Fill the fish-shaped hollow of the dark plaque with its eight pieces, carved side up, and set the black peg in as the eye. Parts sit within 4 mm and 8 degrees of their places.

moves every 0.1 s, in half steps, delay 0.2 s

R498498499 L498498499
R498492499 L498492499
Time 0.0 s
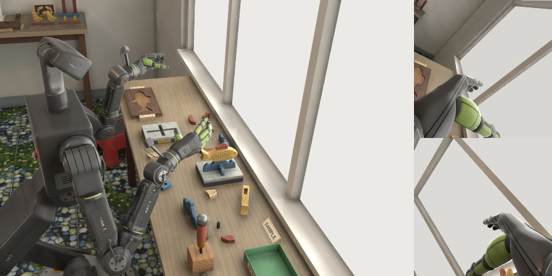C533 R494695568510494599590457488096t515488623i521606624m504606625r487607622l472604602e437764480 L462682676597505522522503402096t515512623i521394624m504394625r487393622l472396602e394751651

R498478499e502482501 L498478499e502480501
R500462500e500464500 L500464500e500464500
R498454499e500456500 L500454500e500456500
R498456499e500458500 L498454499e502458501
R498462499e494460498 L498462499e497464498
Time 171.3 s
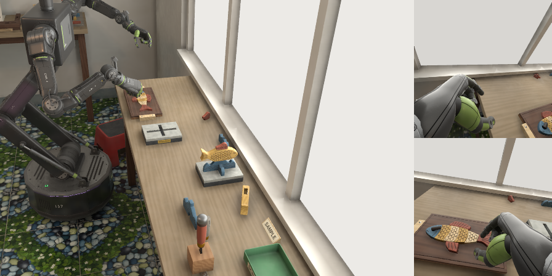C533 R419752738497586551600500505013t515527624i515567625m506543574r490540566l478539559e334740675 L417733858520568429404500473034t515487625i515419625m506457574r490460566l479461559e316680914

R498484396524526498500
R497486410520522498500
R499490432514516498500 L500498500
R499494452510512498500
R500496474
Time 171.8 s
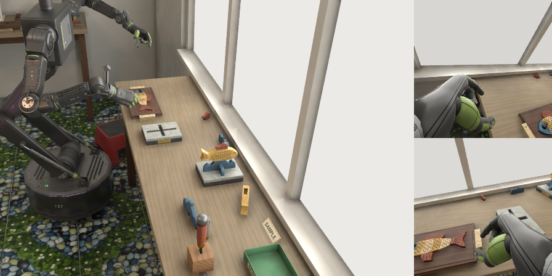C533 R418747709513572568598501481013t515527624i515567625m506543574r490540566l478539559e316734666 L416733858520568429404500473034t515487625i515419625m506457574r490460566l479461559e316680914

hold
R500500500500500500500
hold
R500500504t500498500i500502500
R502502518500494500500
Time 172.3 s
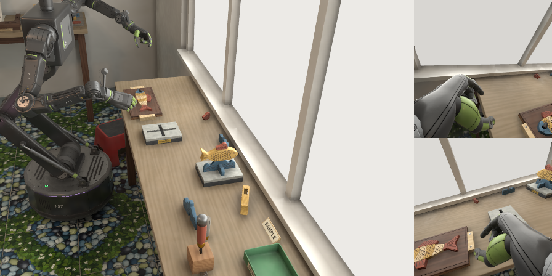C533 R418746703517568571597501476013t515527624i515567625m506543574r490540566l478539559e313734665 L417733858520568430404500473034t515487625i515419625m506457574r490460566l479461559e316680914

R503506536498486500500
R505510554498480500500
R509512572498474500500
R511516590498466500500
R510520604496462500500
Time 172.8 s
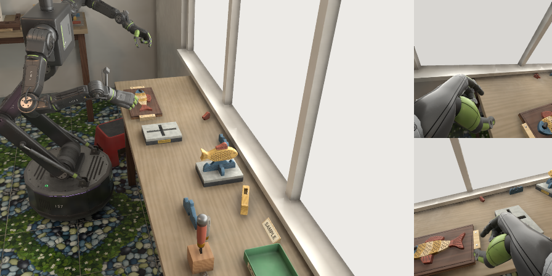C533 R419748708512569571598500482016t515525624i515569625m506543574r490540566l478539559e317734666 L416733858520568430404500473034t515487625i515419625m506457574r490460566l479461559e316680914

R512520610496460498500
R512520612498458498500
R512520614498458498500
R510520614496460498500
R510520612496460498500
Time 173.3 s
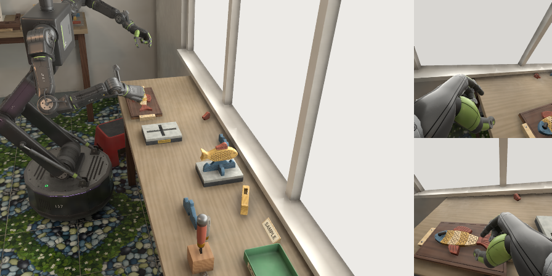C533 R421753735488571569599500516016t515525624i515569625m506543574r490540566l478539559e335739675 L417733858520568430404500473034t515487625i515419625m506457574r490460566l479461559e316680914

R510518608498460498500
R509516596498466498500
R507514580498472498500
R505510562498478498500
R503506542498484498500
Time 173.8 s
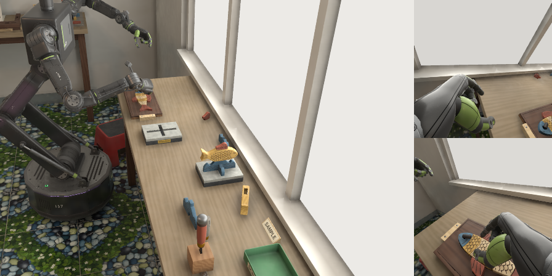C533 R423759766464573558585500553016t515525624i515569625m506543574r490540566l478539559e356741693 L417733858520568430404500473034t515487625i515419625m506457574r490460566l479461559e316680914

R500502520500492498500
R498500504
hold
hold
R496494502488500488500t500502500i500499500
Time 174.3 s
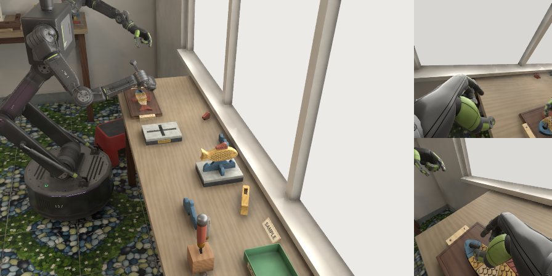C533 R424762778456574550575500566016t515525624i515569625m506543574r490540566l478539559e363740701 L417733858520568429404500473034t515487625i515419625m506457574r490460566l479461559e316680914

R492492506476502476500t500507499i500495499m500500498r500500498l501500499
R488488510465502465500t500502500i499500500m500500501r499500500l501500501
R484490512457502457500t500505499i500496499m500500499r500500499l501500500
R484490514453502453500t500500501i500499501m500500501r500500501l500500501
R482492516451502451500t500502500i500498500e510500518
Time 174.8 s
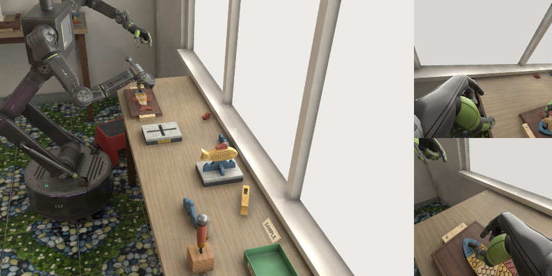C533 R424761779470588537576499565011t515529624i515566625m506543573r490540565l479539559e363739699 L417733858520568429404500473034t515487625i515419625m506457574r490460566l479461559e316680914

R484494516453504451500t501505499i501495499m500500497r500500497l500500498
R486498514455504455500t500499500i500499500m500500501r500500501l500500501
R488504512457504459500r500500501l500500501
R488508510461506461500i499502501
R488508510465506463500
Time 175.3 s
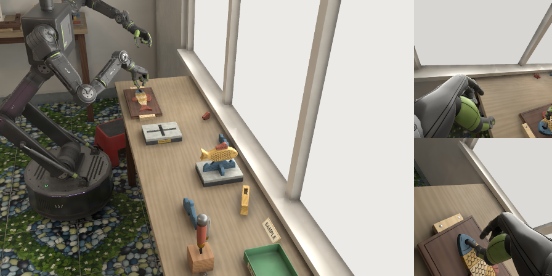C533 R421760782509600498576494564006t516532624i516563624m507543572r490540565l479539558e365739704 L417733858520568429404500473034t515487625i515419625m506457574r490460566l479461559e316680914

R490506508466504467500
R492506506470504472500
R494506506474504476500
R494506506478504478500
R494504504480502480500
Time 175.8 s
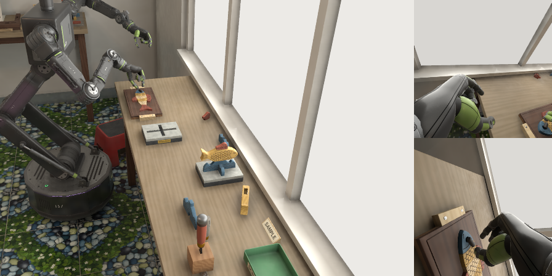C533 R420762784541583462577491563010t515529624i515565625m507543574r490540566l478539560e366741713 L417733858520568429404500473034t515487625i515419625m506457574r490460566l479461559e316680914

R494504504484502486500
R496504502488502490500
R496502500492502494500
hold
hold
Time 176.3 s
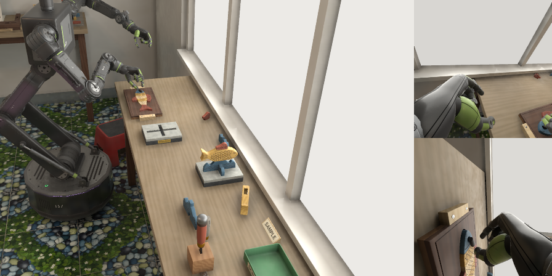C533 R419763785552569449577489563010t515529624i515565625m507543574r490540566l478539560e366741719 L417733858520568429404500473034t515487625i515419625m506457574r490460566l479461559e316680914

hold
R498508498
R496516500502498500500
R496518500
R498516498
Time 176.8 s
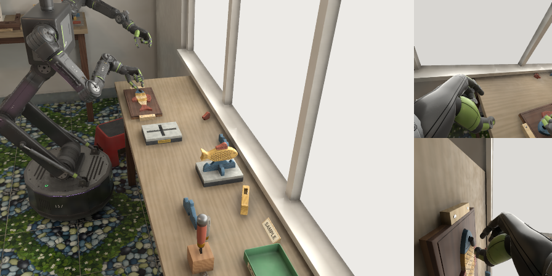C533 R419764785552566447577489563010t515529624i515565625m507543574r490540566l478539560e366742719 L417733858520568429404500473034t515487625i515419625m506457574r490460566l479461559e316680914

R498512498e502498500
R498508498
hold
hold
Rt503500500
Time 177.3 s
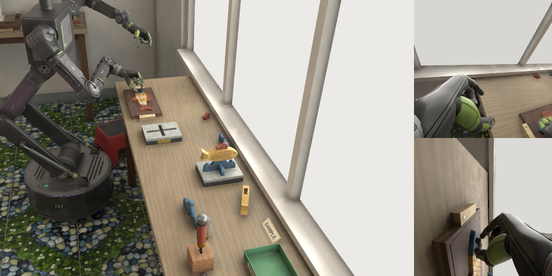C533 R418768785553567448577489563010t514529624i515565625m507543574r490540566l478539560e366742719 L417733858520568429404500473034t515487625i515419625m506457574r490460566l479461559e316680914

hold
Rt503504500i500496500
R500500498496500504500t502504500i500495500
R500500500492500510500i501495500
Rt502504500i501494500
Rt502504500i501495500
Ri500494500
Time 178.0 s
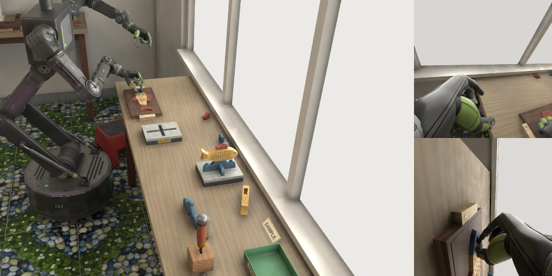C533 R418768785550567445577494563005t513532624i515560626m507543574r490540566l478539560e366742720 L417733858520568429404500473034t515487625i515419625m506457574r490460566l479461559e316680914

hold
Rt501503499i501494498m500500499r500500499l500500499
Rt502508498i502490496m500500497r500500497l501500497
Rt502509497
Rt502510497m500500497r500500497l501501497
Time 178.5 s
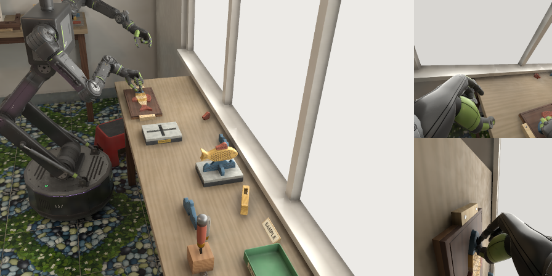C533 R418768785550567445577494563001t514534624i516557626m506543574r490540566l478539560e366741720 L417733858520568429404500473034t515487625i515419625m506457574r490460566l479461559e316680914

Rm500500497r500500497l501501497
R500500498i501491497m500500497r500500497
hold
Rt502509498m500500497r500500497l500500498
hold
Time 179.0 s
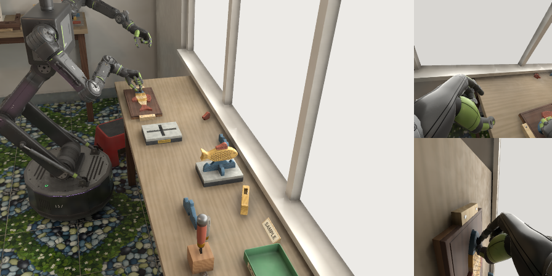C533 R418768785550567445577494563000t514534624i516556626m507543569r490540561l479540555e366741720 L417733858520568429404500473034t515487625i515419625m506457574r490460566l479461559e316680914

hold
R500496498m500500497r500501498l500501498
R500494498
R500490498500500500500t501507498i501492498m500500497
R500486498t501505499i501495499m500501499r499502499
R500482498m500501501r499501501l500500501
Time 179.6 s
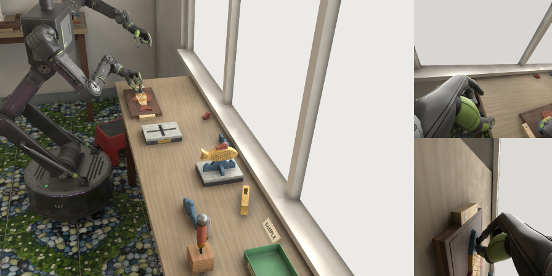C533 R418768785550567445577495563000t514534624i516556626m507544565r490541558l479541552e366741720 L417733858520568429404500473034t515487625i515419625m506457574r490460566l479461559e316680914

R498482498502500502500m500500503l500500502
R500482496512496512500r500500502
R502482494524490524500
R502482492536486533500
R502484492541484541500m500500501r500500501l501499501
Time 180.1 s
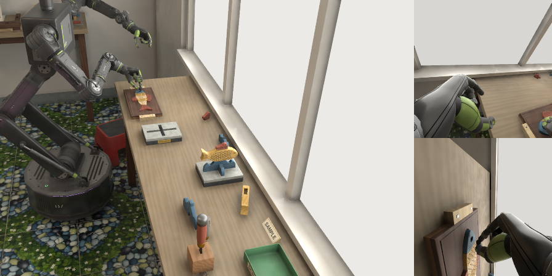C533 R418764785548571448576495564001t514534625i516556626m507544566r490542559l478541553e367741719 L417733858520568429404500473034t515487625i515419625m506457574r490460566l479461559e316680914

R506486492543482547500
R508486492545482551500
R508490492545482555500
R508494492545482559500t501507498i501493498
R510498494543482559500t501508497i501492497m500500499r500500499l500501499
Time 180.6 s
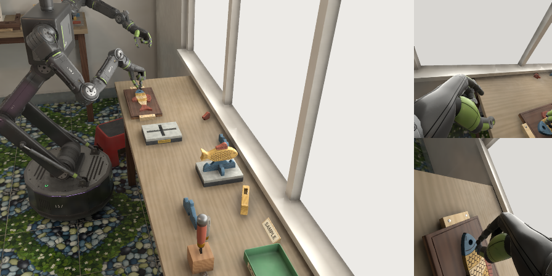C533 R419762785519597486567498574001t514534625i516556626m507544568r490542560l479540554e366739706 L417733858520568429404500473034t515487625i515419625m506457574r490460566l479461559e316680914

R510502494539482559500t501509497i501491497m500500498r500501498
R508504496537484557500t501506498i501494498
R506506498531486552500t501507498i501493498r500500499
R504510498525488546500
R502510498521492538500t501509498i501491497m500500499r500500499l500500499
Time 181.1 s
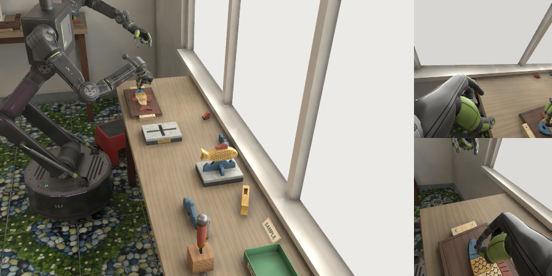C533 R420762785465591522554501584001t514534624i516556626m507544566r490542559l478541553e370735705 L417733858520568430404500473034t515487625i515419625m506457574r490460566l479461559e316680914

R500506498512496520500m500501498r500501498
R498500498504498506500l500501498
R498498498t501508497i501492497
Rt501505498i501495498l501500500
Rt501505499m500499502r500499502l501499502
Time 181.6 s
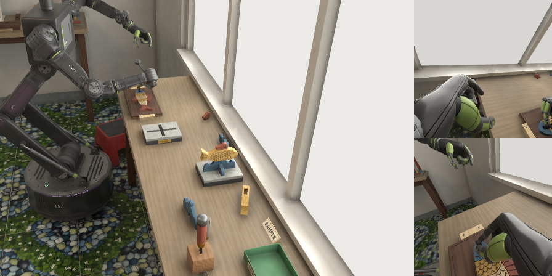C533 R420763785440574532548501588001t514534624i516556626m507545564r490543557l478541552e373734712 L417733858520568429404500473034t515487625i515419625m506457574r490460566l479461559e316680914

Rm500499503
R500498498r500499503l500499502
R502500498
R504502498
R502506498
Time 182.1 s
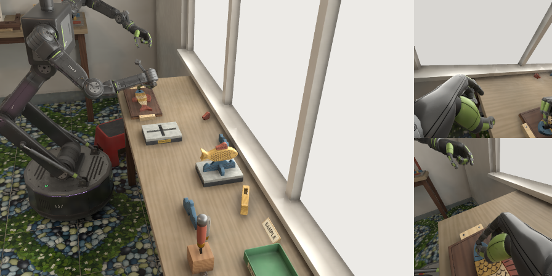C533 R420763785440573532548501588001t514534625i516556626m507544567r490542559l479541553e373734712 L417733858520568429404500473034t515487625i515419625m506457574r490460566l479461559e316680914

hold
R498502498
hold
hold
hold
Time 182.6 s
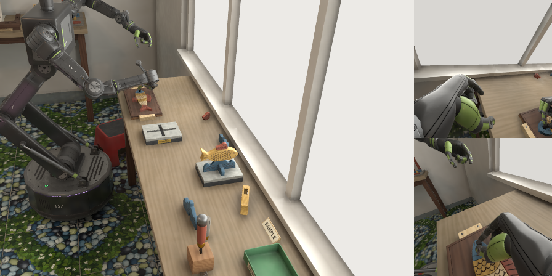C533 R421765785440573532548502588001t514534625i516556626m507544567r490542560l478540554e373734713 L417733858520568429404500473034t515487625i515419625m506457574r490460566l479461559e316680914

R498498498
R498500498
R498504498
R498506498
R498508498
R498508498
R498508498
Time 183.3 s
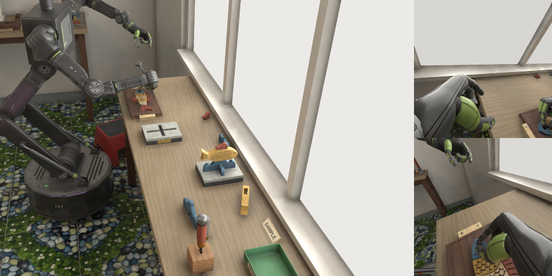C533 R421766785440573532548501588001t514534625i516556626m507544567r490542560l478540554e373734713 L417733858520568429404500473034t515487625i515419625m506457574r490460566l479461559e316680914

R498506498
hold
hold
Rt500504498i500497499m500500501l500500501
Rt500501500i500499500l500500501
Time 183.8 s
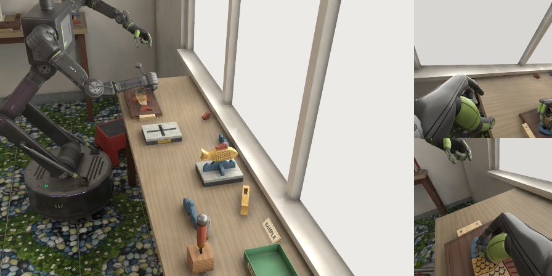C533 R421768785440573532548501588001t515534625i516556626m507544567r490542560l478540554e373734713 L417733858520568429404500473034t515487625i515419625m506457574r490460566l479461559e316680914

Rt500499500i500501500m500500499l500500499
Rt500496501i500503500m500500499l500500499
Rt500494500i500505499
Rt500489499i499512499m500499503r500500502l500500502
Rt499489499i499510500m500498504l500500503
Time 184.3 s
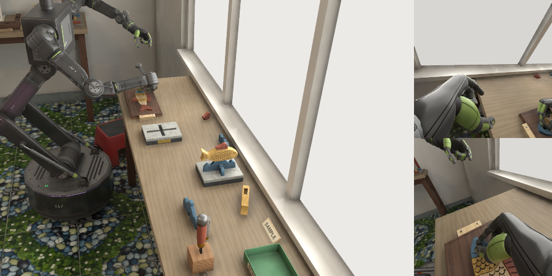C533 R421768785440573532548502588004t515532625i516559626m507544567r490542560l478540554e373734713 L417733858520568429404500473034t515487625i515419625m506457574r490460566l479461559e316680914

Rt499490499i499506500
Rt500498500m500499503r500500502
Rt500502501l501500502
R498496498m499500502r500500502
Rt500503500m499501502r500500502
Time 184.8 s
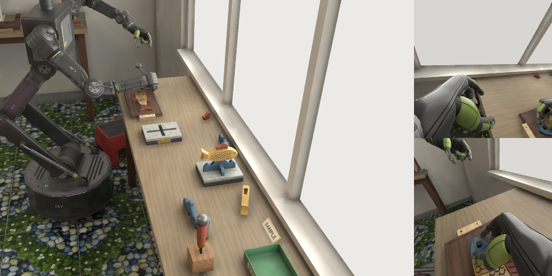C533 R421768785440573532548502588019t515521624i515568625m507542571r490542563l478540557e373734713 L417733858520568429404500473034t515487625i515419625m506457574r490460566l479461559e316680914

R498494500l500500501
R498488500t500502500r500499501l500499501
R498480498t500501500m500501501
R500472498m500501501r500499501
R500466494500502500500
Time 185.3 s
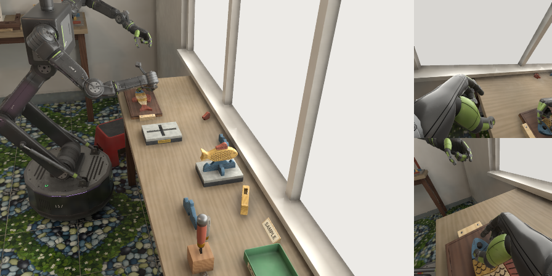C533 R420767785440573532548502588016t515524624i515569625m506543573r490541565l478540559e373734713 L417733858520568429404500473034t515487625i515419625m506457574r490460566l479461559e316680914

R496472472500510500500
R495482446500522502500
R493486420502534502500
R494480402502544502500
R494478390502548502500
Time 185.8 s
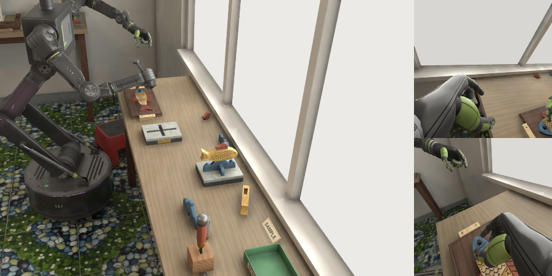C533 R421760777444573538558502581016t515525624i515569625m506543574r490540566l478539559e370735706 L417733858520568429404500473034t515487625i515419625m506457574r490460566l479461559e316680914

R492478384504552502500
R492478382504554502500
R492476380504554502500
R490476380504554500500
R490476380504554500500
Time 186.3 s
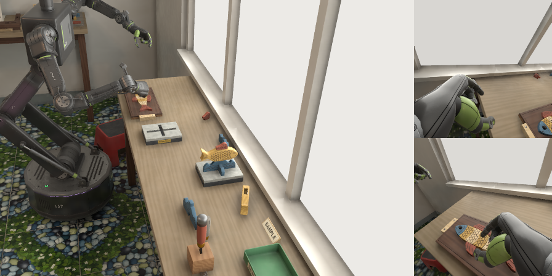C533 R420754747468571562589501545016t515525624i515569625m506543574r490540566l478539559e348738681 L417733858520568429404500473034t515487625i515419625m506457574r490460566l479461559e316680914

R490476384504552500500
R492478388502550500500
R494482400502546500500
R495484418502538500500
R495488436502530500500
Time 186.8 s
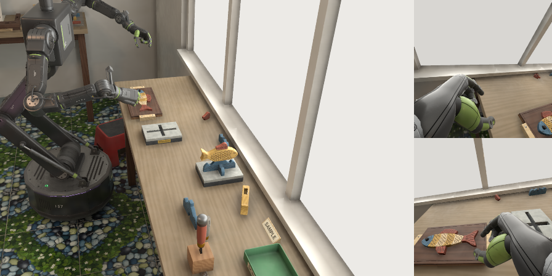C533 R419748716503569572600500496016t515525624i515569625m506543574r490540566l478539559e323731664 L417733858520568429404500473034t515487625i515419625m506457574r490460566l479461559e316680914

R497490454502522500500
R498496476500512500500
hold
R500500500
hold
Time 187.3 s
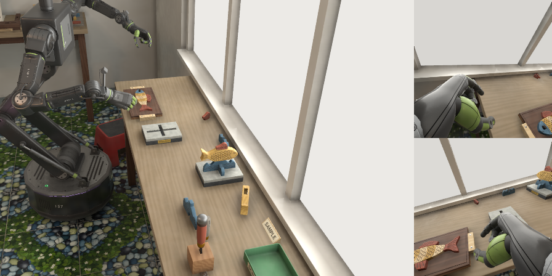C533 R419746703518568571597499475016t515525624i515569625m506543574r490540566l478539559e312728661 L416733858520568430404500473034t515487625i515419625m506457574r490460566l479461559e316680914

hold
hold
R500500500
R502500502
hold
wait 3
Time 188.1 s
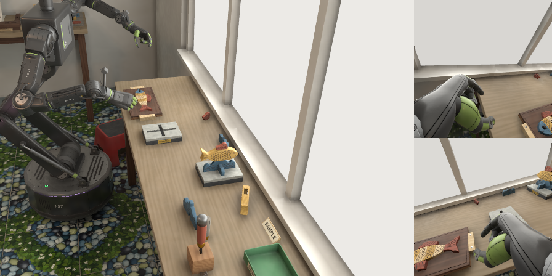C533 R419746703518569571597500475016t515525624i515569625m506543574r490540566l478539559e313728661 L417733858520568430404500473034t515487625i515419625m506457574r490460566l479461559e316680914

hold
hold
hold
hold
hold
